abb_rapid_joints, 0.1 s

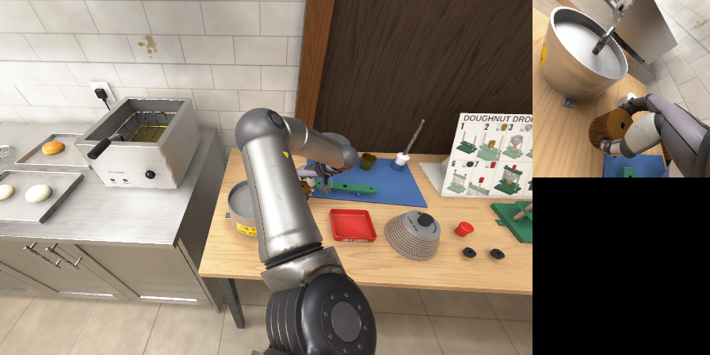R joints 116 38 -73 98 -77 78 48, 230 -567 93, 0 1 -100, 99 -13 0, 46, tips 13 9 105, 20 68 105, 5 68 105, -8 36 47. Torso joints 832. Base. Head -61 45. Camera 90 -74 647, 35 -62 -71, -87 -49 0
MoveAbsJ [115.9,37.6,-73.0,98.1,-76.6,78.4,48.0], vmax, fine, tool0;
g_MoveTo 46.4;
Set_thumb [12.8,9.2,104.6];
Set_index [19.6,68.0,105.4];
Set_middle [4.7,68.4,105.5];
Set_ring [-8.2,36.0,46.6];
Set_torso [832.0];
Set_base [0.0,0.0,0.0];
Set_head [-60.7,44.9];

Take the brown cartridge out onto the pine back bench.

MoveAbsJ [113.4,40.1,-68.5,96.6,-74.7,75.6,45.2], vmax, fine, tool0;
g_MoveTo 31.6;
Set_thumb [13.7,26.2,102.4];
Set_index [19.1,60.3,105.1];
Set_middle [5.6,59.7,104.2];
Set_ring [-8.2,36.0,46.5];
Set_base [-0.2,0.1,0.0];
